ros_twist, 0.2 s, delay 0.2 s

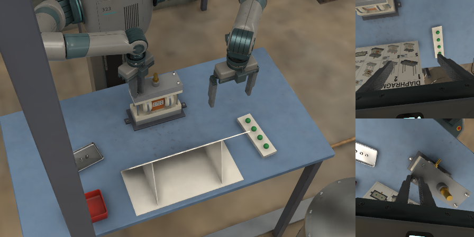R 479 -60 1080, 0 -1 -100, -40 92 0, 22. L 700 195 1191, 0 0 -100, 0 100 0, 128. Base. Camera 1532 -394 2420, -53 26 -81, 39 92 3

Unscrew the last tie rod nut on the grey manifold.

right_twist: {linear: {x: 0.001, y: 0.000, z: 0.002}, angular: {x: 0.00, y: 0.02, z: -2.04}}
right_gripper: {position: 0.022}
left_twist: {linear: {x: 0.000, y: 0.000, z: 0.000}, angular: {x: 0.00, y: 0.00, z: 0.00}}
left_gripper: {position: 0.128}
cmd_vel: {linear: {x: 0.000, y: 0.000}, angular: {z: 0.00}}
